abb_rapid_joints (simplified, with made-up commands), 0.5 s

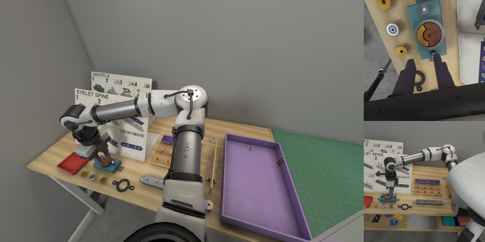R joints 34 106 -94 111 -76 81 21, 670 173 96, 1 0 -100, 82 -57 1, 30. Torso joints 590. Base. Camera 250 -28 590, 71 -25 -65, -33 -94 0
MoveAbsJ [33.8,106.3,-93.8,111.2,-76.4,80.9,20.6], v10, fine, tool0;
g_MoveTo 30.0;
Set_torso [590.2];
Set_base [0.0,0.0,0.0];

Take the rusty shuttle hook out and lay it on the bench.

MoveAbsJ [29.7,104.8,-95.9,104.6,-77.7,80.9,18.1], v80, fine, tool0;
Set_base [0.0,-0.1,0.0];
